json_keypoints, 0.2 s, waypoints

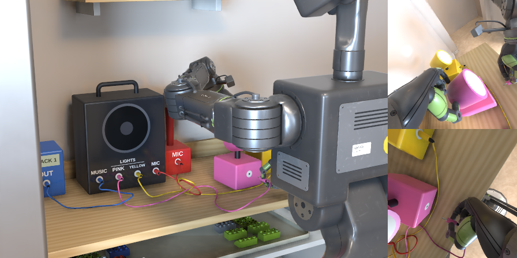R 418 -68 44, 30 83 -46, 4 -50 -87, 0, tips 18 34 107, 19 54 109, 7 45 63, -10 43 55, -22 42 51. L 580 -68 163, -5 2 -100, -16 99 2, 32, tips 17 -15 107, 16 -81 107, 6 -44 70, -10 -41 61, -21 -40 56. Base. Camera -913 879 627, 85 -46 -25, -48 -88 0
{"right": {"points": [382.7, -168.7, 99.9, 417.7, -63.4, 53.1, 418.6, -73.5, 35.3], "thumb": [18.3, 34.0, 106.6], "index": [19.3, 54.0, 108.7], "middle": [6.5, 45.0, 62.8], "ring": [-9.9, 43.1, 55.4], "little": [-21.9, 42.4, 50.7]}, "left": {"points": [586.2, -69.7, 282.6, 575.8, -42.1, 163.4, 584.3, -93.6, 162.1], "thumb": [16.6, -15.3, 107.0], "index": [16.0, -81.2, 107.0], "middle": [6.3, -43.8, 69.5], "ring": [-10.0, -41.0, 61.5], "little": [-21.4, -40.0, 55.6]}, "base": [0.0, 0.0, 0.000]}

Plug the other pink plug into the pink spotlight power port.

{"right": {"points": [387.5, -170.0, 99.2, 422.2, -64.7, 52.2, 423.0, -74.6, 34.9], "thumb": [19.4, 47.2, 99.4], "index": [21.7, 39.0, 98.5], "middle": [6.5, 45.0, 62.4], "ring": [-10.1, 43.2, 55.5], "little": [-21.5, 42.4, 50.7]}, "left": {"points": [586.2, -71.1, 269.1, 576.7, -49.7, 149.9, 582.9, -86.5, 148.7], "thumb": [16.0, -20.1, 107.0], "index": [16.8, -74.3, 107.0], "ring": [-10.1, -40.7, 61.5], "little": [-21.1, -39.5, 55.6]}}
